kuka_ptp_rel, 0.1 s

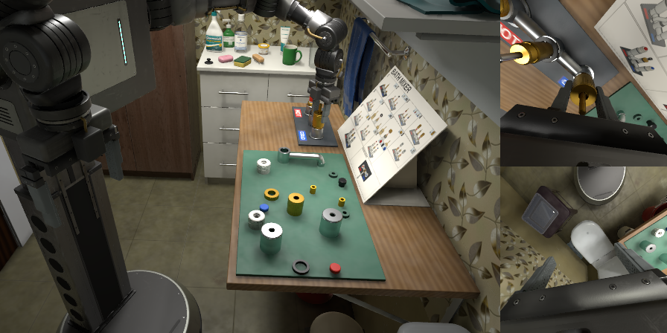R joints 142 38 -124 143 -59 25 -170, 351 -260 1210, 0 0 -100, 0 100 0, 110. L joints 94 66 -118 74 -67 8 -24, 467 619 972, 0 0 -100, 84 -54 0, 42. Torso joints 861. Base. Camera 740 -531 1561, -34 74 -58, 90 44 4

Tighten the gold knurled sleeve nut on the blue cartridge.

R: PTP_REL {A1 -0.36, A2 -0.06, A3 -0.10, A4 0.07, A5 0.05, A6 -0.45, A7 0.05}
L: PTP_REL {A1 1.23, A2 -0.35, A3 -2.87, A4 0.17, A5 1.59, A6 0.91, A7 -10.75}
L: GRIP(31.7)
SET_torso({t1 2.1})
